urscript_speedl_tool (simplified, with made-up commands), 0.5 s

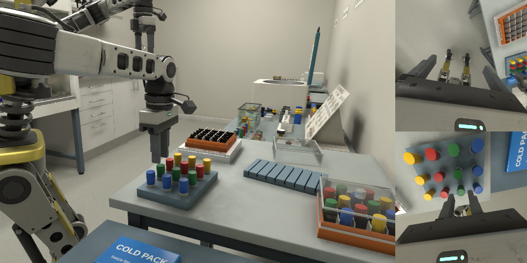R -86 250 637, 0 100 0, -35 0 -94, 32. L -196 11 1060, 0 100 0, 51 0 -86, 110. Base. Camera 337, 1 28 96, 100 -3 0

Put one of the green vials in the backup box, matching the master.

right: speedl(in_tool([0.000, 0.000, 0.045, 0.00, 0.00, 0.00]), a=5)
right: rq_move(181)
left: speedl(in_tool([0.000, 0.000, 0.000, 0.00, 0.00, 0.00]), a=5)
left: rq_move(0)
set_base([0.000, 0.000, 0.000])
